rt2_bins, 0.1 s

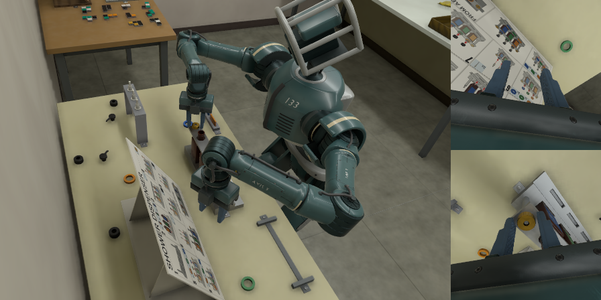R 357 -139 146, 0 0 -100, -88 47 0, 34. L 471 292 230, 0 0 -100, -53 85 0, 47. Base. Camera 724 798 995, -34 -64 -69, -92 39 9

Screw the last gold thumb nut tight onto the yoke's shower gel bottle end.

0 128 128 128 128 128 128 255 128 128 128 128 128 128 146 128 128 128
